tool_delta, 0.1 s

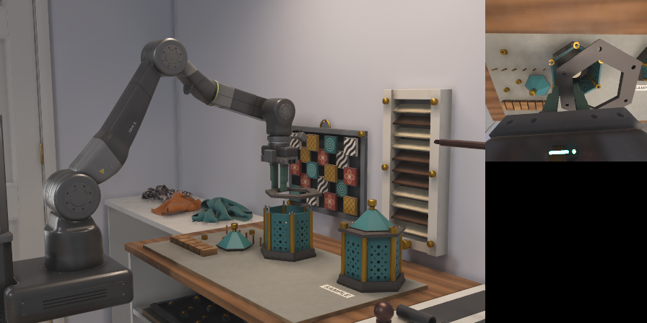R 104 294 1747, -1 100 0, 62 0 -78, 27. Base. Camera 1325, 0 12 99, 100 1 0

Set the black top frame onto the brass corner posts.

R525477502500501503492 B500500500
